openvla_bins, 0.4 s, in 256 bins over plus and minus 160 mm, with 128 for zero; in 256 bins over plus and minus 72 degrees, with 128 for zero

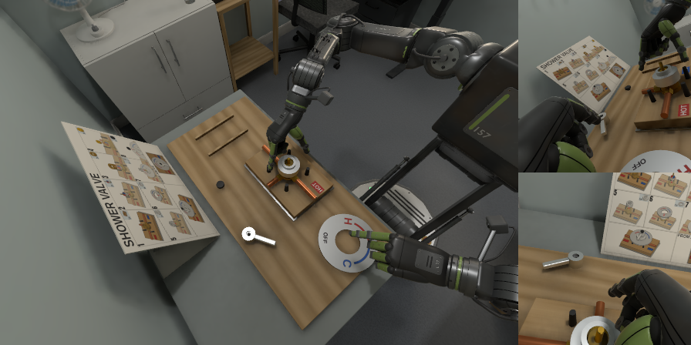R 83 -40 686, 26 77 58, -90 41 -15, 71, tips 15 -11 123, 15 106 124, 6 43 78, -10 40 66, -21 39 60. L 262 159 543, -26 15 95, 90 39 19, 72, tips 15 12 123, 15 -105 124, 6 -44 74, -10 -40 66, -21 -39 60. Camera 720, -7 -46 -88

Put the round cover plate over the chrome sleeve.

129 130 127 128 127 126 182 128 134 129 128 124 129 128 128 126 128 128 128 128 128 128 129 128 129 128 128 126 184 128 124 128 128 135 128 128 128 128 128 128 128 128 128 128
